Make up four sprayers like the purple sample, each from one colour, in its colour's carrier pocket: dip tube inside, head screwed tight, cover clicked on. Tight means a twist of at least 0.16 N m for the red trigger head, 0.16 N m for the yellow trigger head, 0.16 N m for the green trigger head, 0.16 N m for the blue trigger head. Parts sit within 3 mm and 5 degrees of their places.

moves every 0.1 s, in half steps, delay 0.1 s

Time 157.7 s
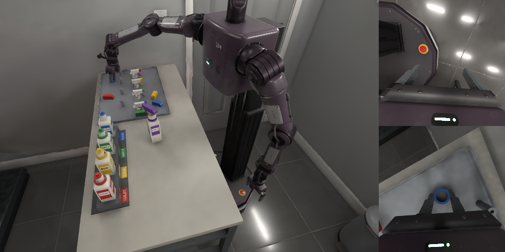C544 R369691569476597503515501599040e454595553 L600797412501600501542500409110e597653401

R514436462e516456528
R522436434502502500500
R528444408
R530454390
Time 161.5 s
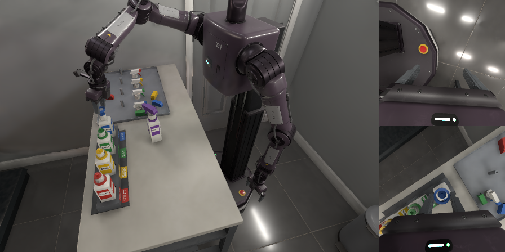C544 R401645433476597506524500597040e449560493 L600797412501600501542500409110e596653401

R504514502
R502518502
R502518502
R502516502
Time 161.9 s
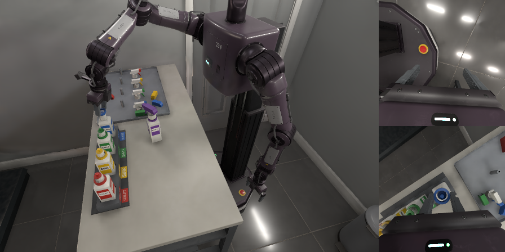C544 R401649433476597506524500597040e449561493 L600797412501600501542500409110e596653401

R502516504
R502518504
R502520502
R500518502
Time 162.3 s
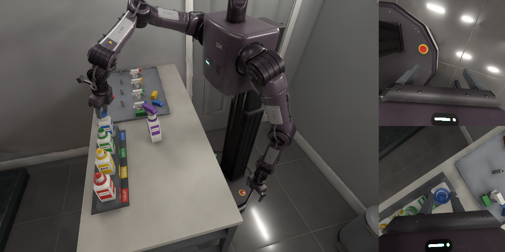C544 R401653433476597506524500597040e448564493 L600797412501600501542500409110e596653401

R500518502
R502516502
R502512502
hold
